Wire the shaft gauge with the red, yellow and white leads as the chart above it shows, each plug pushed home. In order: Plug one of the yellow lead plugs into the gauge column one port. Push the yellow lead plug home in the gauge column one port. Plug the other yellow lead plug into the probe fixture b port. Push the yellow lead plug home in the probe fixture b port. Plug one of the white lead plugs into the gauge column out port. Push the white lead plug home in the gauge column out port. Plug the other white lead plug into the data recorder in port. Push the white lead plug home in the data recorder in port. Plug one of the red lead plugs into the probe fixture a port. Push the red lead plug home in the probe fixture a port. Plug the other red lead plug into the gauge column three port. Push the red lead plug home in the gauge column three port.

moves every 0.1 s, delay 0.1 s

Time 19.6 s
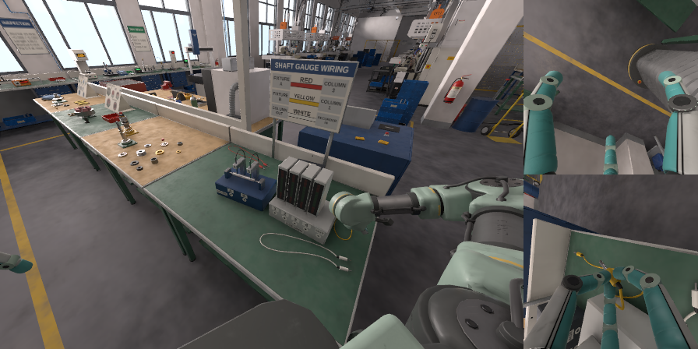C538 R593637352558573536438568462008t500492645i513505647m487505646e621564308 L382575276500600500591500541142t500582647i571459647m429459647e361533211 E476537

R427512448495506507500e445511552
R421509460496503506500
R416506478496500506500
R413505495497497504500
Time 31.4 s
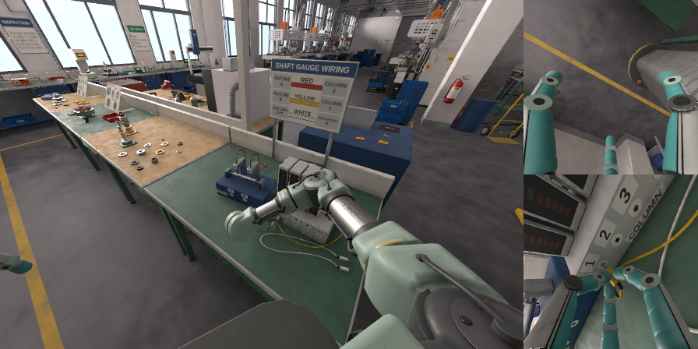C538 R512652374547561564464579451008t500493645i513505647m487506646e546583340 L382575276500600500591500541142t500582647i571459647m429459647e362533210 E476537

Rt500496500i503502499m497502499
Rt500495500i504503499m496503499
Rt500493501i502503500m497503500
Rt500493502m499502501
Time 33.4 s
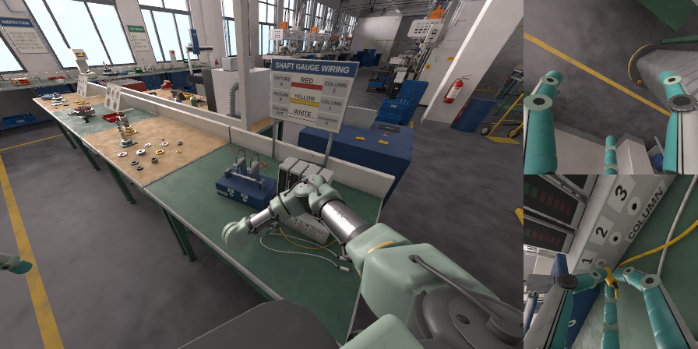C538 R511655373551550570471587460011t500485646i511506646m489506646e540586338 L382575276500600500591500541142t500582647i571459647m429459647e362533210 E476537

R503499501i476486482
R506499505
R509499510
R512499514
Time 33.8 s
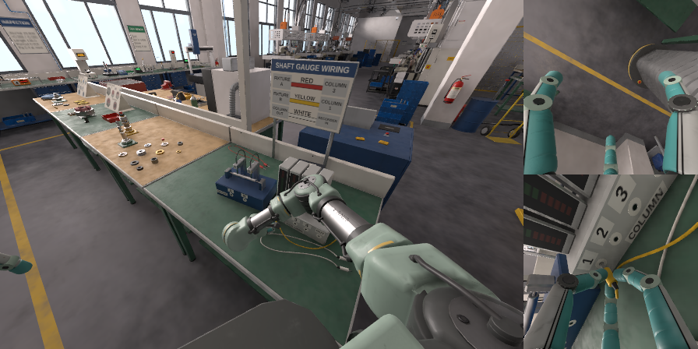C538 R511654373551550570471587460010t500486646i511506646m489507646e540586339 L382575276500600500591500541142t500582647i571459647m429459647e362533210 E476537

R513500516
R513500515
R514501516
R513501515
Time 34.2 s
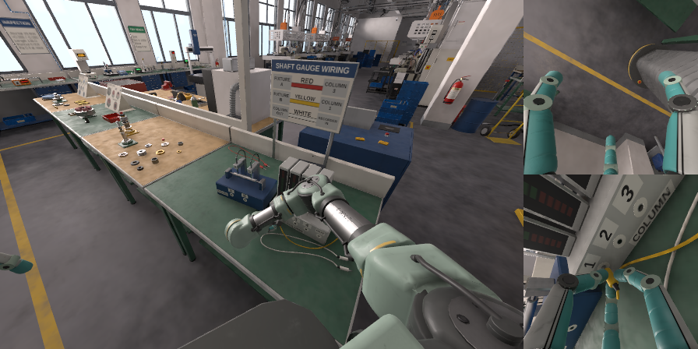C538 R513654376551550570471586459010t500488645i511507646m489508646e543586340 L382575276500600500591500541142t500582647i571459647m429459647e362533211 E476537

hold
R505501504
R502501499t500518490i476485483m524484482
R501501497t500512494i483489489m517488488
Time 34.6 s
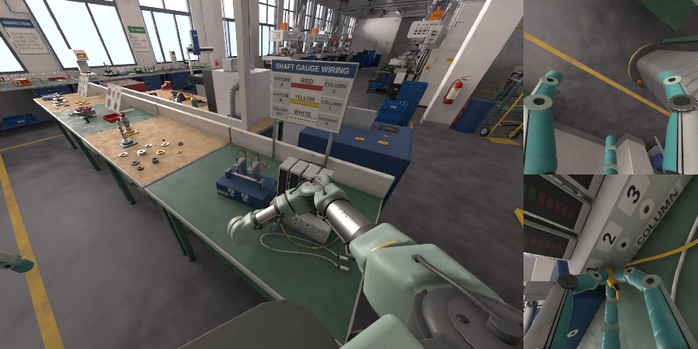C538 R515654379551551570470586459010t500488645i511507646m489508646e544586340 L382575276500600500591500541142t500582647i571459647m429459647e362533212 E476537

R501500497t500501499i496497497m504496496
R501500497t500493501i506503500m494502500
R501498497t500492501i507504501m493504500
R501494497t500492502i508505502m492504501
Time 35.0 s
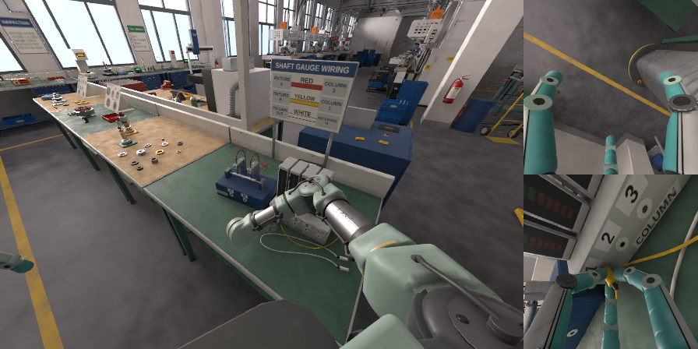C538 R514655377551550570471587460014t500485645i512507645m487507646e543586339 L382575276500600500591500541142t500582647i571459647m429459647e362533210 E476537

R500488497i504503501m494504501
R498481495t500498501i501501500m495503501
R496476492m499501501
R491473486497500503500m501499500
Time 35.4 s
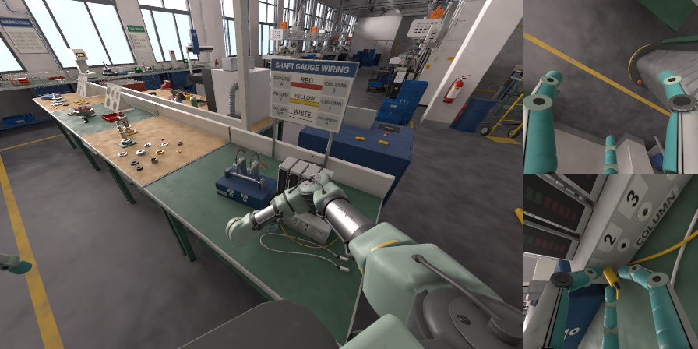C538 R514653376551550570470586459028t500478647i519511647m480511646e543585339 L382575276500600500591500541142t500582647i571459647m429459647e362533210 E476537

R487471480494500505500t500501500m502499500
R483473475491500507500
R482478472489500508500
R484484475490500506500
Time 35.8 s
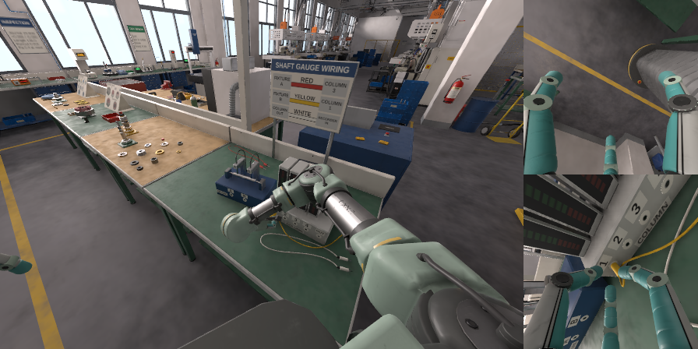C538 R510645371549555568467583456028t500478647i518511646m481511647e542578341 L382575276500600500591500541142t500582647i571459647m429459647e362533210 E476537

R489490481492500505500
R494494489
R498497494
hold
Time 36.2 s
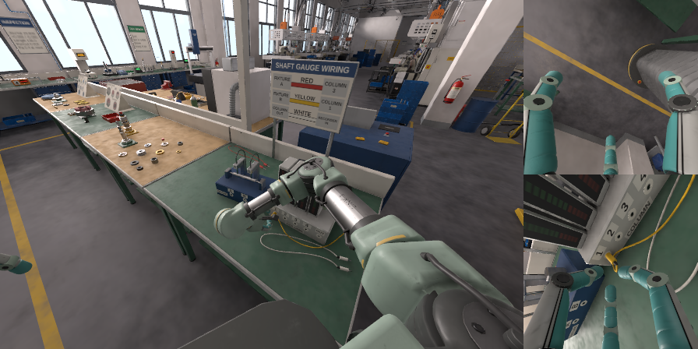C538 R506641365545563563463577449027t500479647i518511646m481511647e541573342 L382575276500600500591500541142t500582647i571459647m429459647e362533210 E476537

hold
hold
R515496496
R531494492
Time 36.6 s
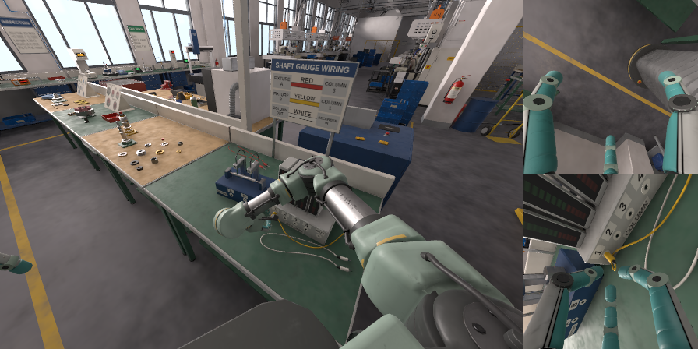C538 R505641364545564562462576448027t500479647i518511646m481511647e541573342 L382575276500600500591500541142t500582647i571459647m429459647e362533210 E476537

R554490487500501500500e545490503
R570488483
R582487481
R587487481500502501500
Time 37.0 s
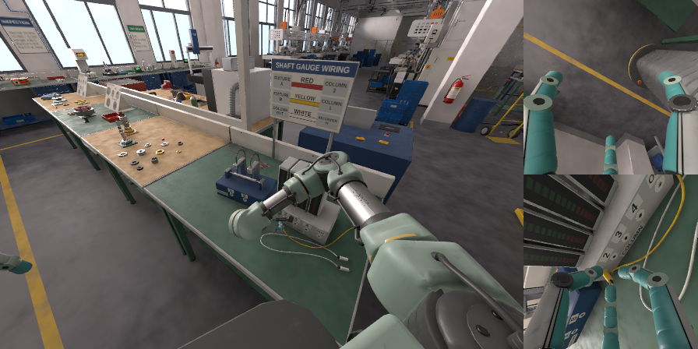C538 R517639362545564562462577448027t500479647i518511646m481511647e551570343 L382575276500600500591500541142t500582647i571459647m429459647e362533210 E476537

R590488483
R590490485499503501500e594498473
R591492487499503500500
R591494489499503500500
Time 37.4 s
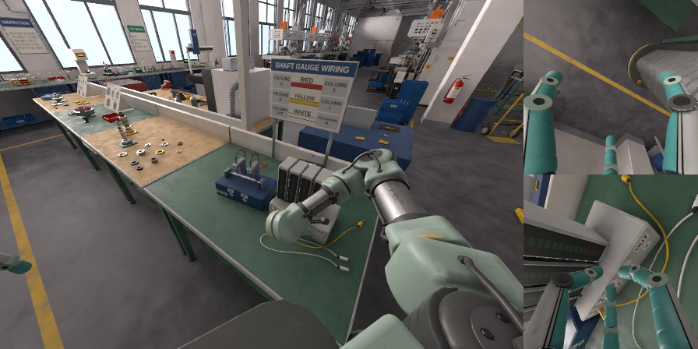C538 R546636356545565561460576448027t500479647i518511646m481511647e576566339 L382575276500600500591500541142t500582647i571459647m429459647e362533210 E476537

R591497492499503500500
R591501494500504500500
R590508499500506500500
R586515503501508500500m501500500
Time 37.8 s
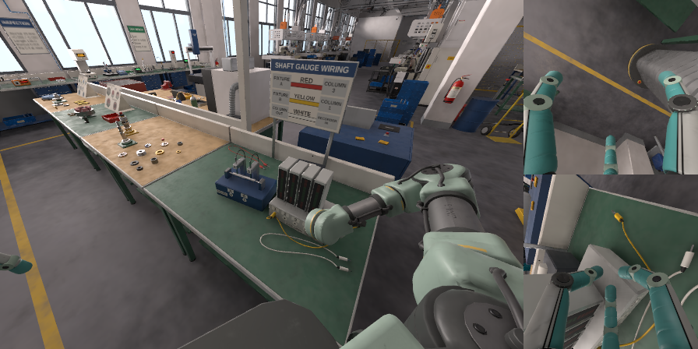C538 R569635354547566558458575448027t500479647i518511646m481511647e605567323 L382575276500600500591500541142t500582647i571459647m429459647e361533210 E476537

R573524511501511499500
R558530517502514499500
R537531520501515499500
R521528519501514499500
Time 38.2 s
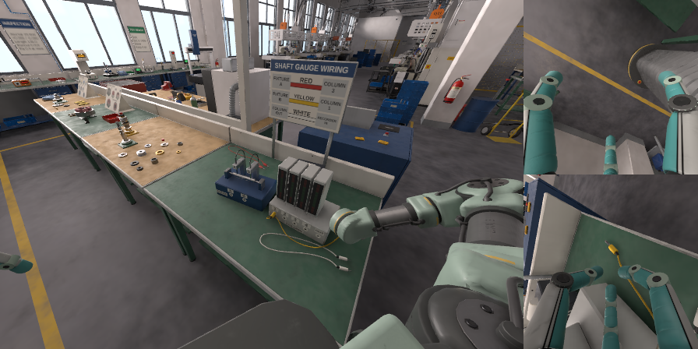C538 R593641356553566554454575454027t500479647i518511646m482511647e619566310 L382575276500600500591500541142t500582647i571459647m429459647e361533211 E476537

R509518513501510499500
hold
hold
R500500499
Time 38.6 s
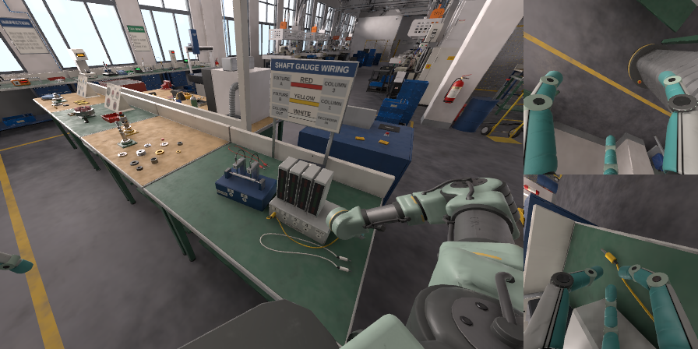C538 R599649361560564547449577461027t500479647i518511646m482511647e616568313 L382575276500600500591500541142t500582647i571459647m429459647e361533210 E476537

R500499499
hold
hold
hold
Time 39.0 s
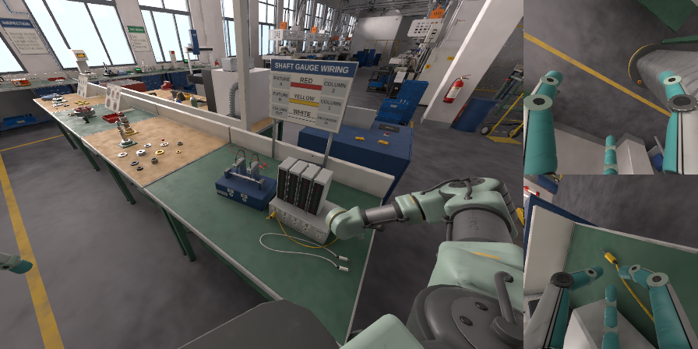C538 R598649361560564547449577461027t500479647i518511646m482511647e616569313 L382575276500600500591500541142t500582647i571459647m429459647e361533210 E476537

R500498500
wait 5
R499499499
hold
hold
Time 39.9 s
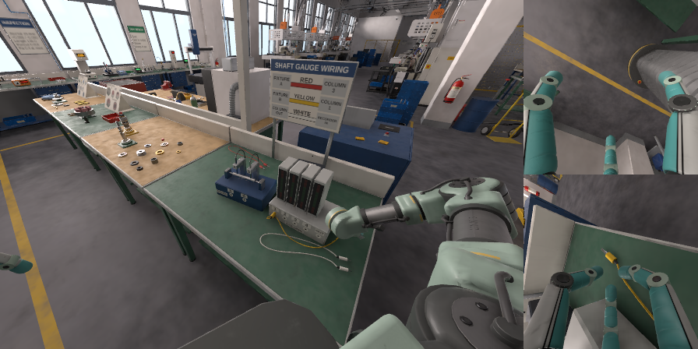C538 R598649361560564547449577461027t500479647i518511646m482511647e616569313 L382575276500600500591500541142t500582647i571459647m429459647e361533210 E476537

hold
R505500503499499500500
R511503508
R520506514499498500500e503497497
R526510518500497500500e504497496
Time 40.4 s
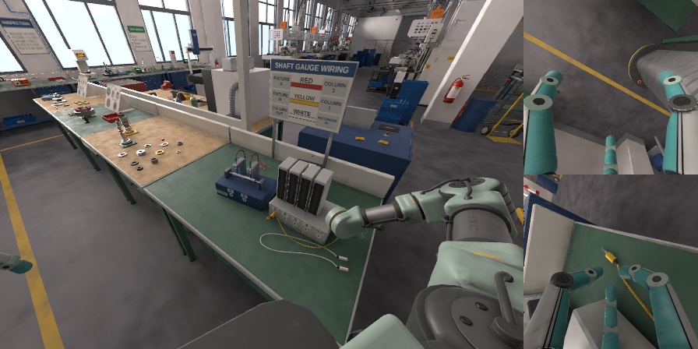C538 R599649362560565547449576460027t500479647i518511646m482511647e616569313 L382575276500600500591500541142t500582647i571459647m429459647e361533210 E476537

R528513519500496500500
R526516518500496500500
R520517514
R514517509500498500500
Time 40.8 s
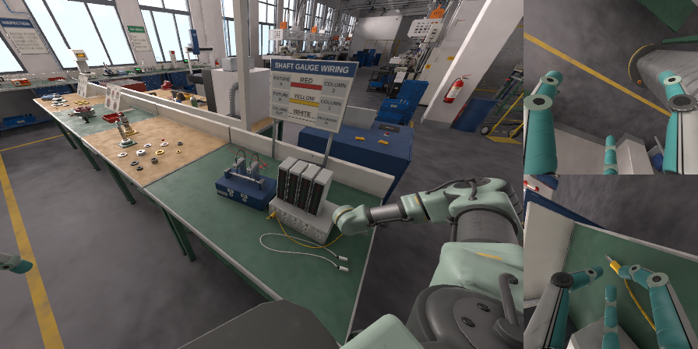C538 R607653368559565549451576458027t500479647i518511646m482511647e617568312 L382575276500600500591500541142t500582647i571459647m429459647e361533210 E476537

R507515505
R503513501
R501510499
R500507499t500505500i497498501m504497500
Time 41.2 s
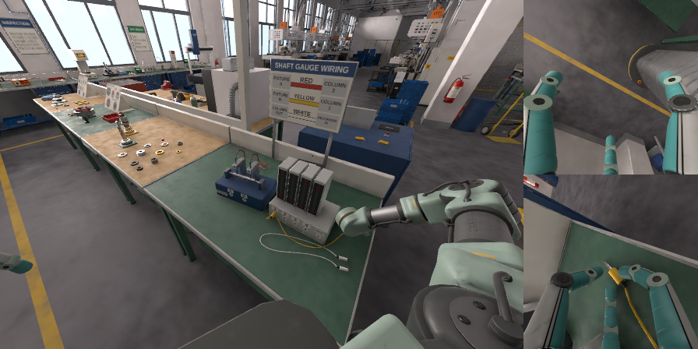C538 R610658370558565549451576457027t500479647i518511646m482511647e616570313 L382575276500600500591500541142t500582647i571459647m429459647e361533210 E476537

R500504499t500506500i491495501
R499502498t500506500i494496500m505497500
R499501498t500506500i494497500m505497500
R499501498t500502499i497498498m502499499
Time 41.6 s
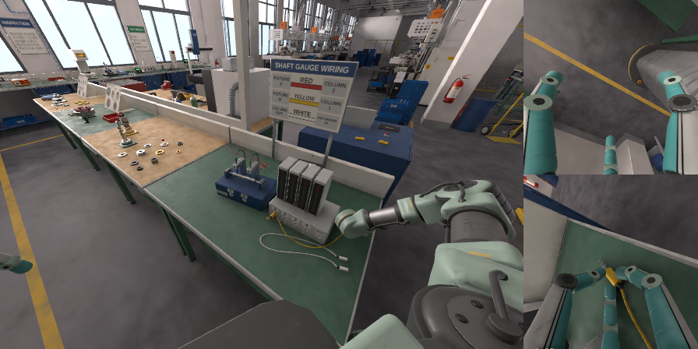C538 R610660370558565550451576457018t500483647i514508648m485508647e615571313 L382575276500600500591500541142t500582647i571459647m429459647e361533210 E476537

Rt500504498i493497496m506498497
Rt500505497i490496494m509497495
hold
R500499498
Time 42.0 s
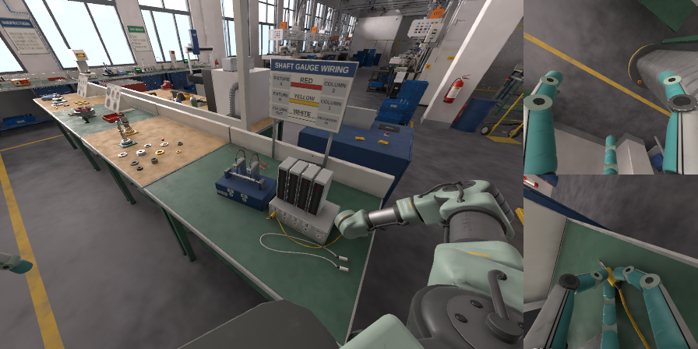C538 R610661370558565550451576457011t500488645i512505646m486505646e615571313 L382575276500600500591500541142t500582647i571459647m429459647e361533210 E476537

Rt500502499
hold
R500496499
R500492499
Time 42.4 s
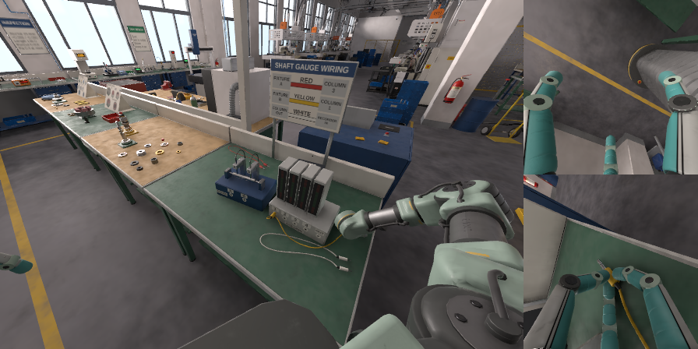C538 R610661370558565550451576457010t500490645i512505646m486505646e615571313 L382575276500600500591500541142t500582647i571459647m429459647e361533210 E476537

R500484499
R500479499t500501499
R500481499i491498496
R500487499
